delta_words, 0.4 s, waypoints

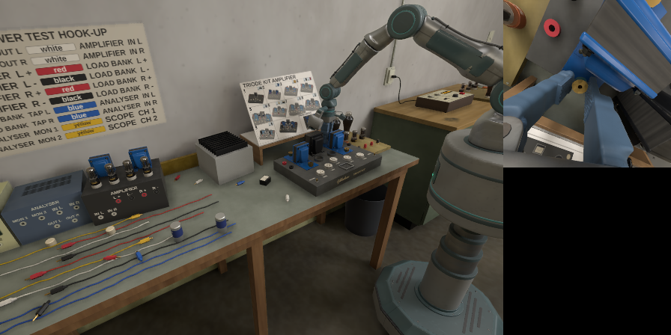R 339 532 1194, -4 100 -4, -61 -6 -79, 23. Base. Camera 589, -3 49 87, 100 7 0

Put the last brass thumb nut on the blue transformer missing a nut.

R left 3 down 1 away 5 cw 34 tipleft 1 close 23 B500500500
